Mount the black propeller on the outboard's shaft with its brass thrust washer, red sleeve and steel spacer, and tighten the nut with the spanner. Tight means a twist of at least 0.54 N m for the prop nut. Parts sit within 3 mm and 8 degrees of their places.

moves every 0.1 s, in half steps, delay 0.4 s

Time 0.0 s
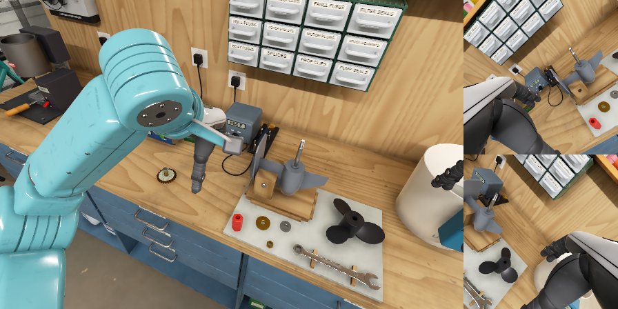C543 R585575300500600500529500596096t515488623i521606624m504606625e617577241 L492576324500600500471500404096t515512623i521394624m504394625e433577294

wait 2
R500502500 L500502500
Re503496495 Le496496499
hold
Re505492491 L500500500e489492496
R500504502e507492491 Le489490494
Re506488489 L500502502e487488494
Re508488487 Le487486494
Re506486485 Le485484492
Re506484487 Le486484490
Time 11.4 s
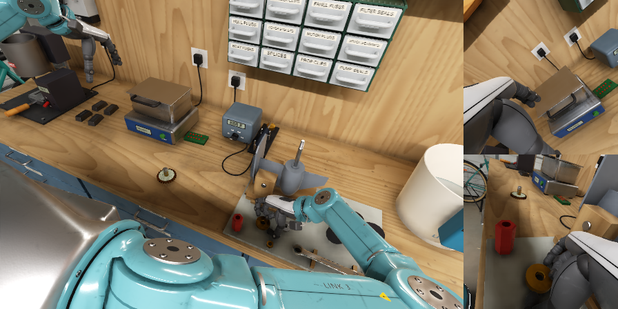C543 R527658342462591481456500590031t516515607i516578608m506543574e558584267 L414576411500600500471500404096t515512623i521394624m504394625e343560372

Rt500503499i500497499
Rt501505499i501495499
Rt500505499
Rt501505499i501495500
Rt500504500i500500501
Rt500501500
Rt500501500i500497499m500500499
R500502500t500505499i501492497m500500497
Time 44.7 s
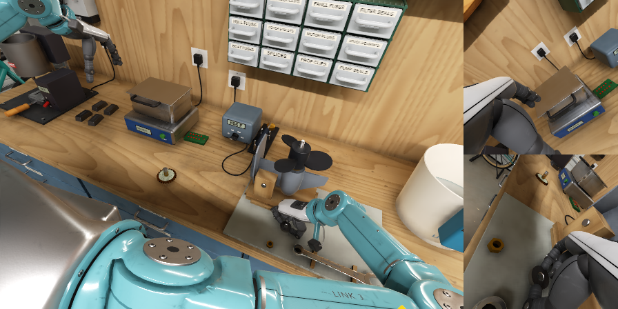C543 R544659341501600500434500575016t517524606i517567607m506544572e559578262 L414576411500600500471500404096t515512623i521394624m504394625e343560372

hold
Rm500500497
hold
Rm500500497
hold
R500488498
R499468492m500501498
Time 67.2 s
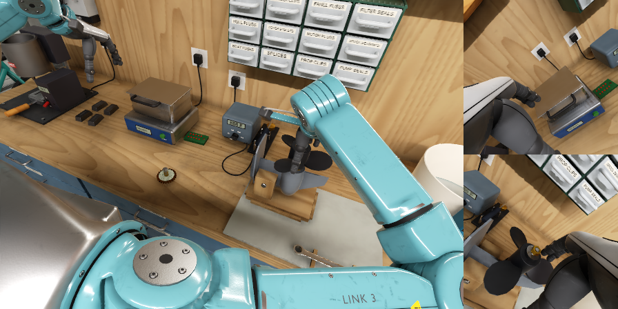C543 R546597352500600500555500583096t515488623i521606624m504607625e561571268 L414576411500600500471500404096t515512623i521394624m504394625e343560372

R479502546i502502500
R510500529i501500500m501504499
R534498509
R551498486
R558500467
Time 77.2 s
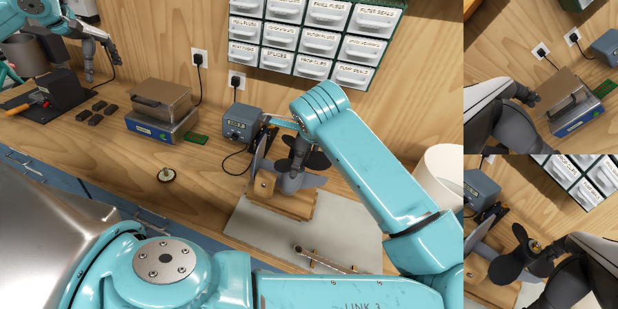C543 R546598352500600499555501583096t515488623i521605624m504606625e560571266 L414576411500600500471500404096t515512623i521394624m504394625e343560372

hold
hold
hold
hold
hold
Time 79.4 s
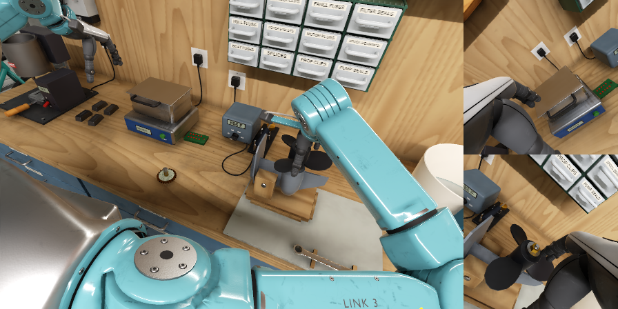C543 R546598352500600500555500584096t515488623i521606624m504606625e560572267 L414576412500600500471500404096t515512623i521394624m504394625e343560372

hold
hold
hold
hold
hold
hold
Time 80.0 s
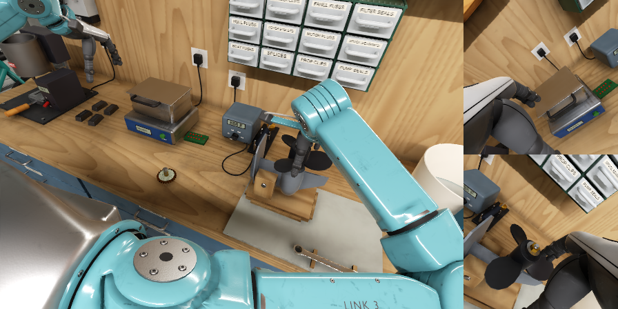C543 R546598352500600500555500584096t515488623i521606624m504606625e560572267 L414576411500600500471500404096t515512623i521394624m504394625e343560372

hold
R511490480t500510502i500496501m500496500
R524482458t500516502i500491501m500491500
R535500436500496500500t500517501i500488501m500488500
R543526423500492500500t500512500i500488500m500488500
R546540418500492500500t500511500i500488500m500488500e464426380
R546544418500492502500t500513500i500488500m500488500e455438393
R545552422500492502500t500516500i500488500m500488500e455450414
R544560429500494500500i500488500m500488500
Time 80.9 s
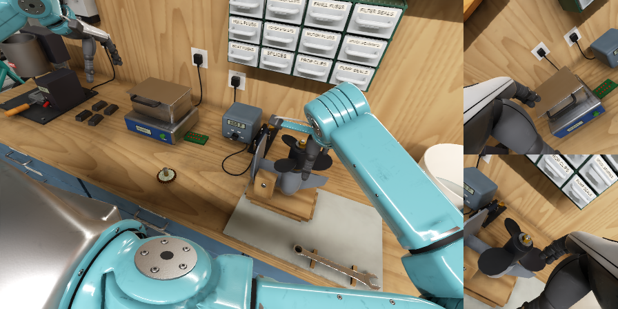C543 R552598342500600500553500585077t516504625i521595626m504596625e558562249 L414576411500600500471500404096t515512623i521394624m504394625e343560372

R537574440500494500500t500504500i500488500m500488500
R533582452500492500500t500502500i500495500m500493500
R529590463500492500500t500502500i500495500m500495500
R526594470500492500500t500501500m500499500
R519588477500494500500t500506499i500495499m500498499
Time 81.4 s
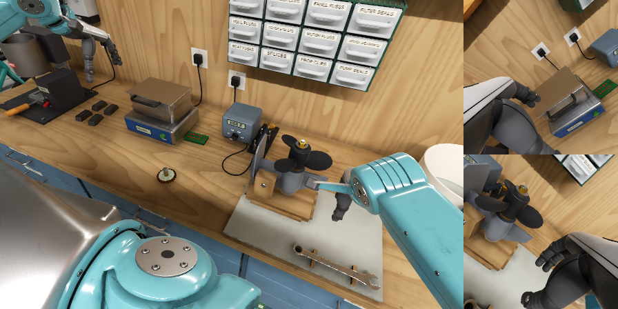C543 R564612321500600500547500588040t515522625i521576626m504577626e548549228 L414576411500600500471500404096t515512623i521394624m504394625e343560372

R516578483500496500500t500501500i500499500m500499500
R511564490m500498500
R505548493
R502526498
hold
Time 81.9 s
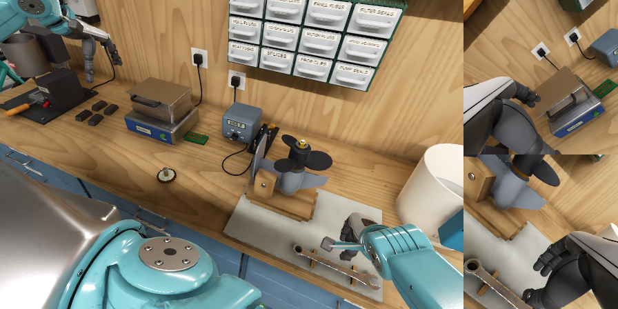C543 R570634313500600500542500591031t515524624i521569625m504571625e549550229 L414576411500600500471500404096t515512623i521394624m504394625e343560372

hold
hold
hold
hold
hold
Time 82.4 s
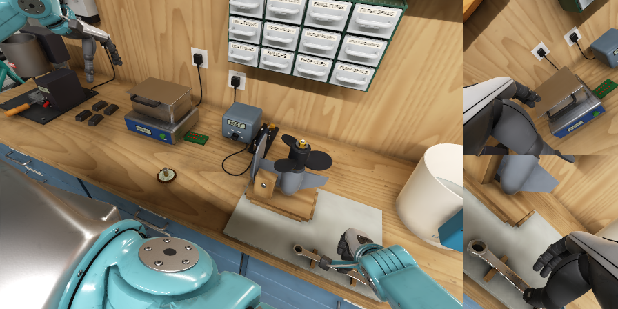C543 R571644312500600500541500591030t515525624i521569626m504569625e551554232 L414576411500600500471500404096t515512623i521394624m504394625e343560372

hold
R500518498
R500538498
R500540500
R500532500
R500518500
hold
R500500500
hold
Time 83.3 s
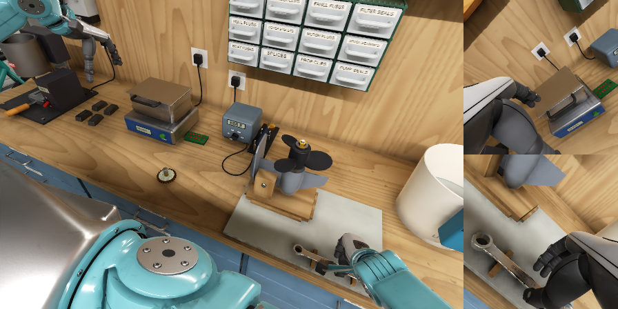C543 R571651311500600500541500591030t515525624i521569626m504569625e553558234 L414576411500600500471500404096t515512623i521394624m504394625e343560372

Rt500503500i500497500m500497500
Rt500505500i500494500m500495500
Rt500505500
Rt500505500i500494500m500495500
Rt500504500i500494500m500495500
Rt500505500i500494500m500495500
Rt500499500i500499500m500495500
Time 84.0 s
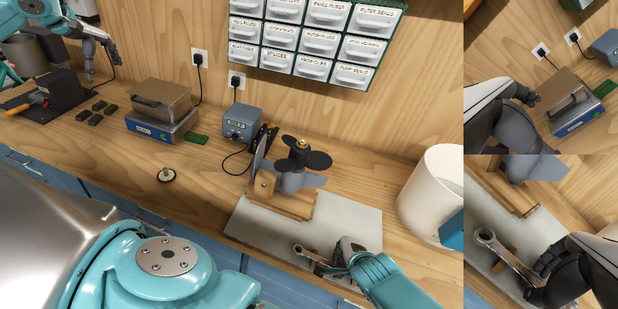C543 R571653311500600500541500591025t515527625i521566626m505567625e553559234 L414576411500600500471500404096t515512623i521394624m504394625e343560372

Rt500504499i499496499m500499500
Rt501511496i499492497m500498498
R500502498t501518494i499489496m500496497
R500498500t501519494i499488495m500495497
R496478503t501517495
R489456506500498500500
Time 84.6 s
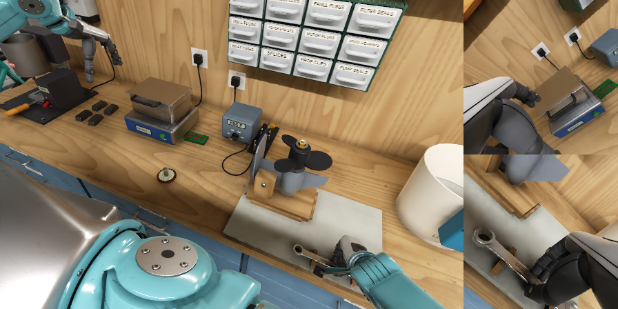C543 R571653311500600500541500591015t516531625i521560626m504561626e553559234 L414576411500600500471500404096t515512623i521394624m504394625e343560372

R474436514500488500500e487472484
R461422526500478500500
R453420534500470500500
R445424537500466500500
R441426539500466500500
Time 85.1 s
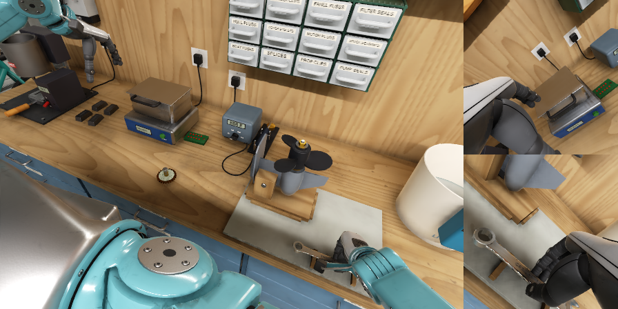C543 R570647312500600500540500592013t515532624i520559625m504560625e552556233 L414576411500600500471500404096t515512623i521394624m504394625e343560372

R439426538500466500500
R439424540500466502500e505510505
R441426539500464502500
R441426539500464502500
R441426539500466500500
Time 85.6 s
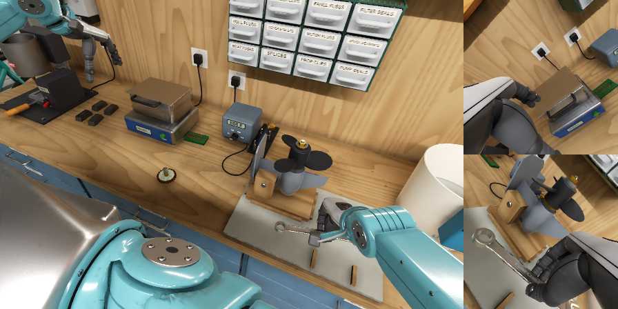C543 R554624322501600500509500600013t515532624i520559625m504560625e550548232 L414576411500600500471500404096t515512623i521394624m504394625e343560372

R440428542500466500500
R440434546500466500500
R439444554500466502500
R439458562500468502500
R445480565500478500500
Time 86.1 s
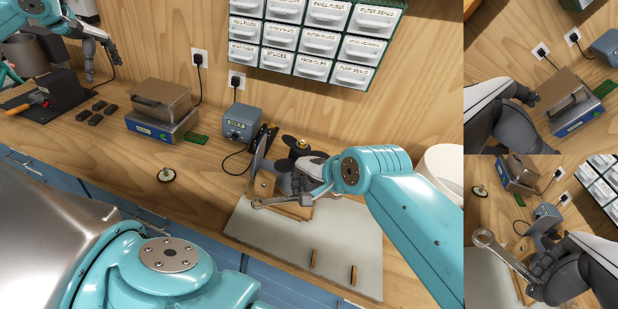C543 R538604333500600500476500597013t515532624i520559625m504560625e555555239 L414576411500600500471500404096t515512623i521394624m504394625e343560372

R459500561500488500500
R479514548500494500500
R497520533e499512531
R502514516
R503504506
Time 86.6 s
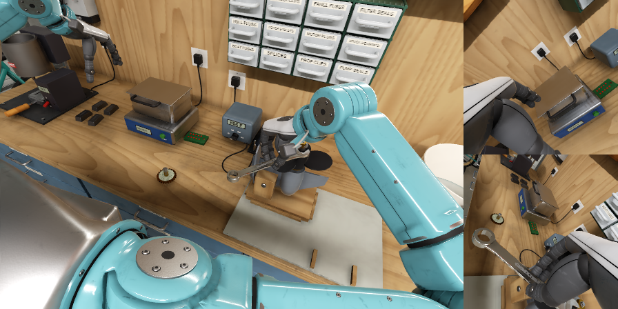C543 R524595347500600500455500589013t515532624i520559625m504560625e560569261 L414576411500600500471500404096t515512623i521394624m504394625e343560372

R500500500
hold
hold
hold
R502500502500502500500
R505502503
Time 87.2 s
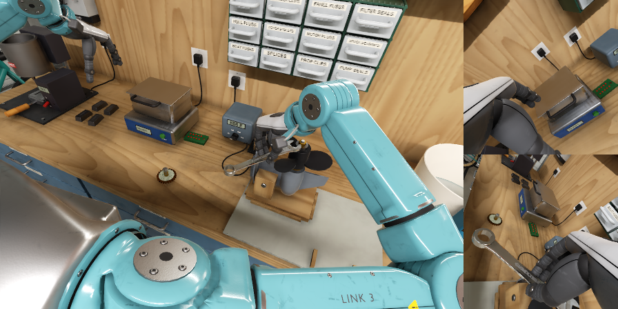C543 R523598353500600500453500588013t515532624i520559625m504560625e560573270 L414576411500600500471500404096t515512623i521394624m504394625e343560372

R507504505502504500500
R507504507
R507502507
R505502505
R505500503
R505498503
R504498501
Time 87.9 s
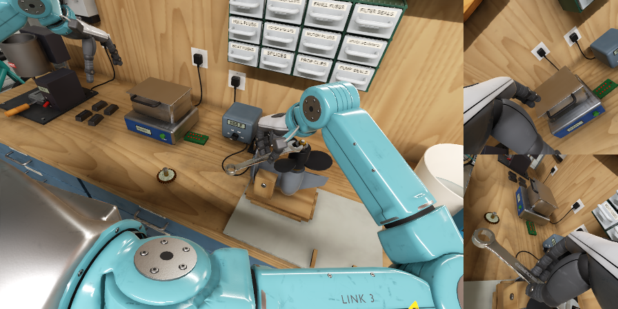C543 R525599355500600501455499589013t515532624i520559625m504560625e560573270 L414576411500600500471500404096t515512623i521394624m504394625e343560372

R506500501
R508500501
R509498503
R509498503
R507500505
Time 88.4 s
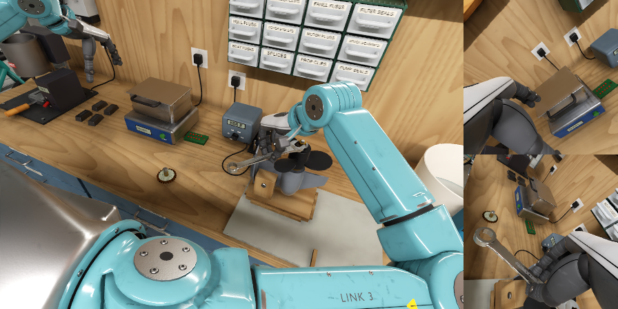C543 R526599355500600501455499589013t515532624i520559625m504560625e560573270 L414576411500600500471500404096t515512623i521394624m504394625e343560372

R507500507
R507500507
R505498507
R503498504
hold
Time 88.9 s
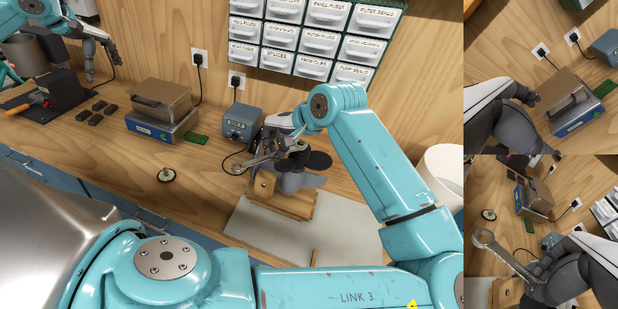C543 R528599356500600501455499589013t515532624i520559625m504560625e560573270 L414576411500600500471500404096t515512623i521394624m504394625e343560372

hold
hold
R495500509500514500500
R491500520500528500500
R490498526500534500500
R490498528500536500500
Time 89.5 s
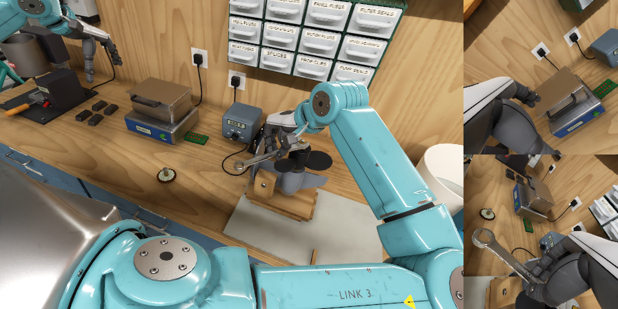C543 R529599357500600501455499589013t515532624i520559625m504560625e560574271 L414576411500600500471500404096t515512623i521394624m504394625e343560372

R494500525500534498500
R495500523500532498500
R496498515500520500500t502518494i500489497m500496499
hold
hold
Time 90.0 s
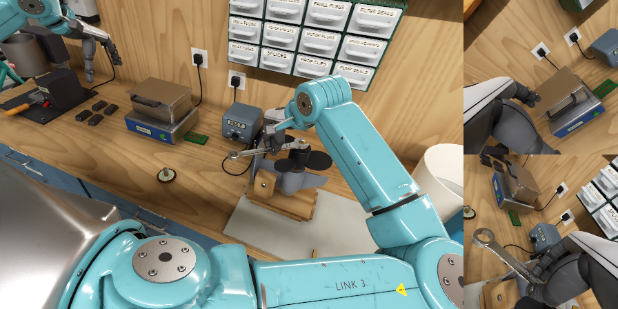C543 R527599362500600500477500597013t515532624i520559625m504560625e559575276 L414576411500600500471500404096t515512623i521394624m504394625e343560372

hold
R500500510500512500500
R499500518500524500500
R500498524500530500500
R500498526500530500500
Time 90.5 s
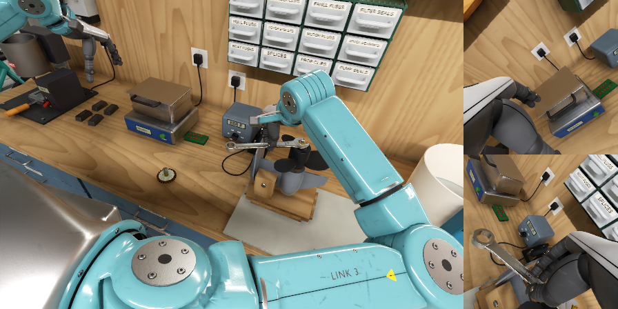C543 R527599365500600500492500600013t515532624i521559626m504560625e559576280 L414576411500600500471500404096t515512623i521394624m504394625e343560372

R500500526502530498500
R502500526502528498500
R503498518500518500500i500492497
hold
hold
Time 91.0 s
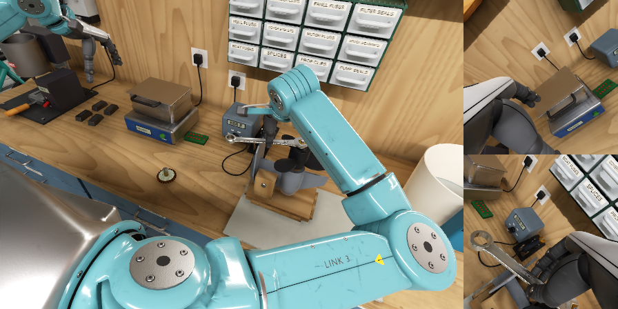C543 R527599370500600500514500599013t514531625i521558626m504560625e557577286 L414576411500600500471500404096t515512623i521394624m504394625e343560372

R499498496502486500500
R498498488502476500500
R498500490500482500500t504521493
R497500494
R494500499t503518494i499489496
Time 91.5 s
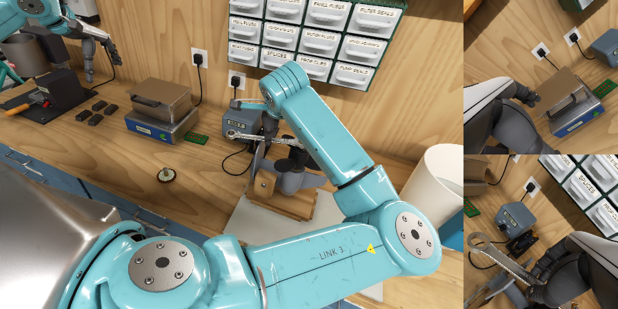C543 R527599371500600500521500598013t514530625i521557625m504559625e556578289 L414576411500600500471500404096t515512623i521394624m504394625e343560372

R492500499
hold
hold
hold
hold
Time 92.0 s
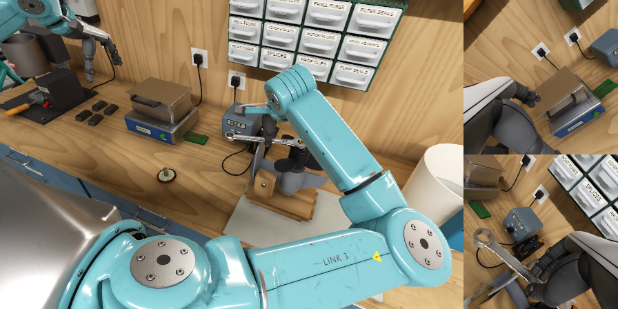C543 R526599370501600500514500599013t515532624i522560626m504561625e557578287 L414576411500600500471500404096t515512623i521394624m504394625e343560372

R492500499
R484500498
R477498495
R471496492
R458486478
R451476457
R467472428500504500500e514476470
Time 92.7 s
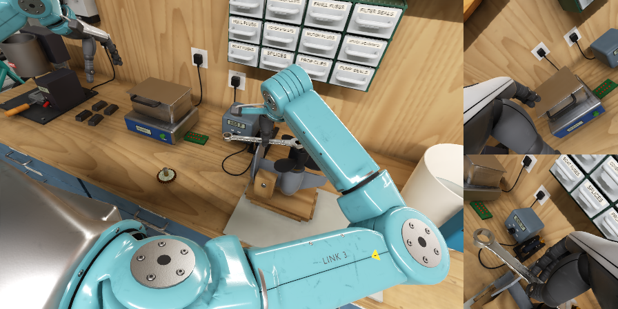C543 R523599370500600500514500599013t515532624i521560626m504561625e556578288 L414576411500600500471500404096t515512623i521394624m504394625e343560372

R494480406500508500500
R528508405498510500500
R554538419498512500500
R571554437498514502500
R576560444498512502500
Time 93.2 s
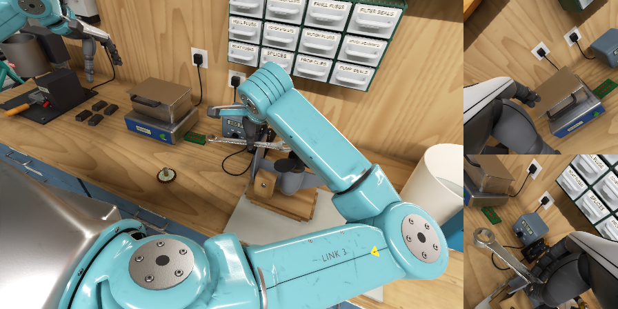C543 R514595361501600501514499599013t515532624i521560626m504561625e557576287 L413576412500600500471500404096t515512623i521394624m504394625e343560372

R579564448500512500500
R577564448500512500500
R577564448500512500500
R577564450500514500500e473458441
R577564450500514500500
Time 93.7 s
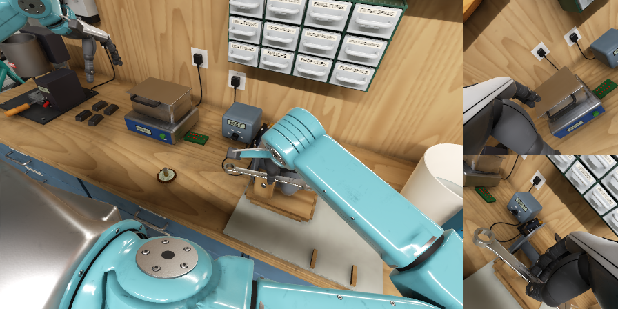C543 R528605340500600500525500597013t515532624i521560626m504561625e560566254 L414576411500600500471500404096t515512623i521394624m504394625e343560372

R577562450500512500500
R577564450500512500500
R577564450500512500500
R570568453
R559572461
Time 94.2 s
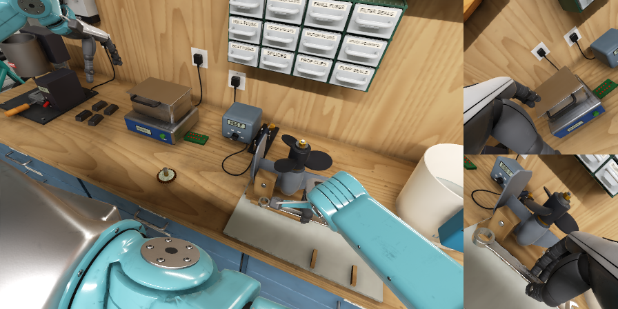C543 R549623326500600500537500593013t515532624i521560626m504561625e552552235 L414576411500600500471500404096t515512623i521394624m504394625e343560372

R540572474
R526564484
R511548492500500498500
R504532497
R500514500
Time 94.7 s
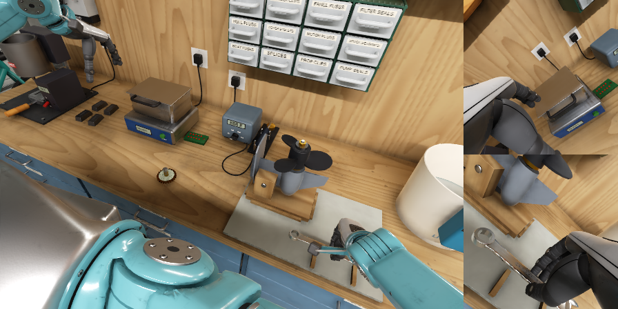C543 R568641314499600500543500590013t515532624i521560626m504561625e551551233 L414576411500600500471500404096t515512623i521394624m504394625e343560372

hold
hold
hold
R500500500t501509498i500494498m500497499
Rt500501500i500499500m500499500
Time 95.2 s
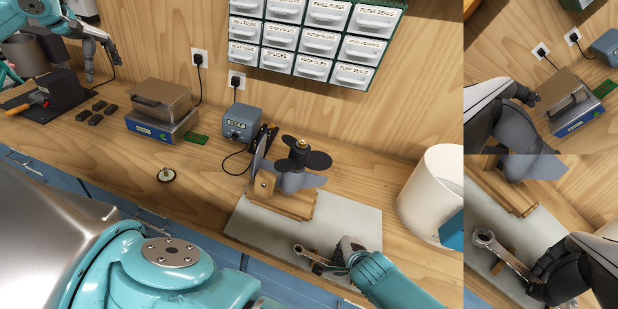C543 R571653311500600500543500590013t515532624i521560626m504561625e553557236 L414576411500600500471500404096t515512623i521394624m504394625e343560372

Rt500499500i500501500m500501500
Rt500499500i500502500m500502500
Rt500498500i500502500m500503500
Rt500498500i500503500m500503500
Rt500492500i500509500m500508500
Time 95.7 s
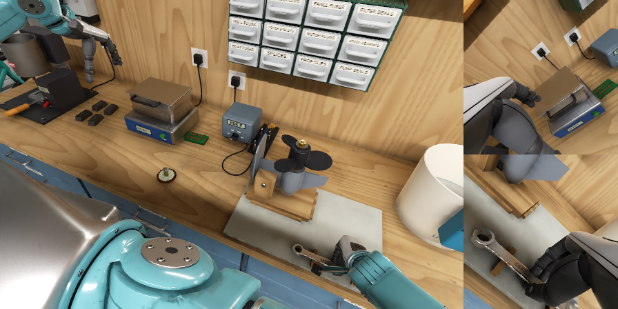C543 R571653312500600500543500590016t515530625i522561626m504562626e553557236 L414576411500600500471500404096t515512623i521394624m504394625e343560372

Rt500494500
hold
hold
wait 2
R500488500
R500466500
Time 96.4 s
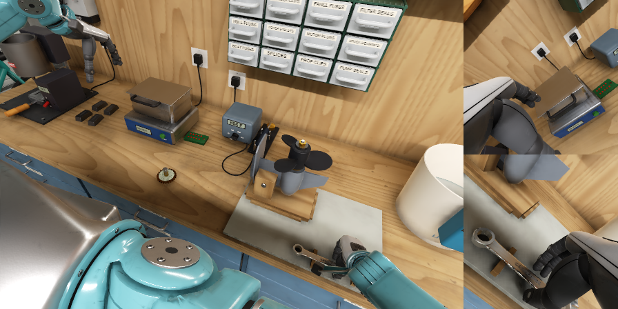C543 R571653311500600500543500590032t515523625i522570626m504570626e553557236 L414576411500600500471500404096t515512623i521394624m504394625e343560372

R500442500
R500424500
R500418500e478444485
R500424502
R500436502
R500448500
